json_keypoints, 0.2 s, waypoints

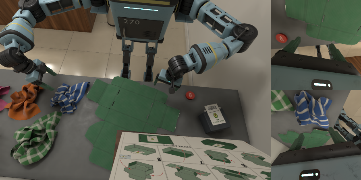R 501 -424 176, -2 41 -91, -97 -23 -8, 85. L 447 171 143, -3 -8 -100, -26 -96 8, 100. Base. Camera 858 29 896, -44 -2 -90, -10 99 3
{"right": {"points": [503.5, -473.1, 285.5, 552.0, -412.5, 179.9, 450.0, -436.2, 171.7]}, "left": {"points": [450.2, 180.7, 262.3, 431.0, 113.9, 147.6, 462.2, 229.0, 137.8]}, "base": [0.0, 0.0, 0.000]}

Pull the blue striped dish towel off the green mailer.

{"right": {"points": [511.4, -461.3, 274.5, 566.5, -394.7, 168.9, 445.1, -439.7, 157.2]}, "left": {"points": [450.2, 180.8, 262.2, 431.0, 113.9, 147.5, 462.2, 229.0, 137.7]}}
